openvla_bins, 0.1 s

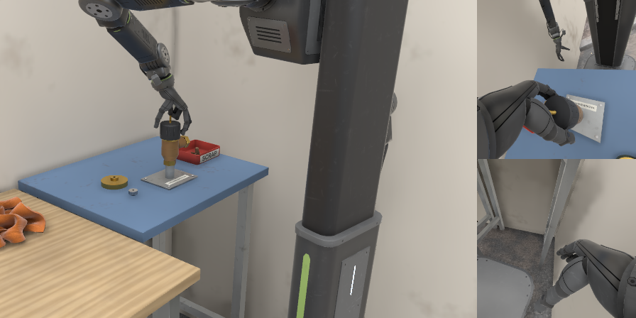R 244 263 1576, -26 96 3, -58 -18 80, 81, tips 13 -10 103, 18 89 104, 3 90 105, -11 90 102, -24 88 86. L -195 -90 1464, -32 92 24, -90 -21 -39, 65, tips 13 -1 105, 20 -79 105, 5 -79 105, -8 -33 51, -18 -33 47. Base. Camera 1402, 6 -94 -34

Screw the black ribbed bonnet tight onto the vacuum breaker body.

128 128 128 128 128 128 255 128 128 128 128 128 128 128 128 128 128 128 128 128 128 128 128 128 128 130 87 113 210 128 128 128 128 128 128 128 128 128 128 128 128 128 128 128 128 128 128
